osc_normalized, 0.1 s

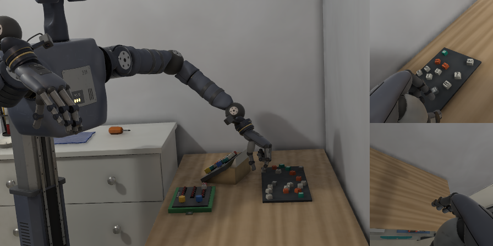R 436 -428 442, 0 0 -100, 100 0 0, 96, tips 15 -12 123, 21 106 124, 4 106 125, -13 107 122, -28 104 102. L 440 537 71, 1 -19 -98, -100 -7 0, 11, tips 15 -28 125, 15 -65 125, 7 -44 75, -10 -41 66, -21 -39 60. Base. Camera 1296 -1282 675, -53 83 -21, 85 52 -7

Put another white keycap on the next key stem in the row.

[0.000, 0.000, 0.000, 0.000, 0.000, 0.000, -1.00, 0.000, 0.000, 0.000, 0.000, 0.000, 0.000, 0.000, 0.000, 0.000, 0.000, 0.000, 0.000, 0.000, 0.000, 0.000, 0.003, 0.038, -0.002, -0.007, -0.006, 0.111, 0.77, 0.000, 0.000, 0.000, 0.000, 0.000, 0.000, 0.000, 0.000, 0.000, 0.000, 0.000, 0.000, 0.000, 0.000, 0.000, 0.000, 0.000, 0.000]
